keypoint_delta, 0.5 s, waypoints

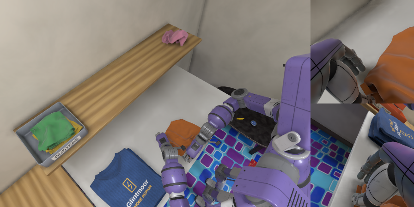R 219 1021 284, -7 99 -8, -70 -10 -70, 28, tips 15 25 124, 21 68 126, 4 69 125, -12 69 122. L 59 1010 382, 7 98 18, 43 13 -89, 50, tips 15 -14 124, 21 -79 125, 4 -80 125, -12 -80 122. Base. Camera 1826, 0 83 56, 100 0 0

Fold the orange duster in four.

R488504511504501502497500496t500500500i500500499m500499500r500500500 L503511504497500504501501496t500500500i500500500m500500500r500500500 B500500500
